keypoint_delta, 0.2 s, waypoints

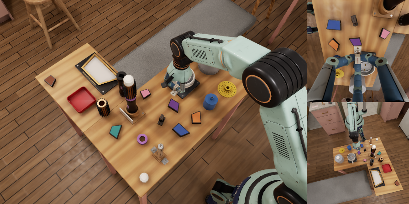R 109 918 546, -1 100 -1, -33 0 94, 12, tips 0 -15 146, 11 7 146, -12 7 146. Base. Camera 1084, 1 89 46, 100 -2 0

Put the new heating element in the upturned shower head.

R526501552496500512507500491t500514493i483488489m517491490 B500500500
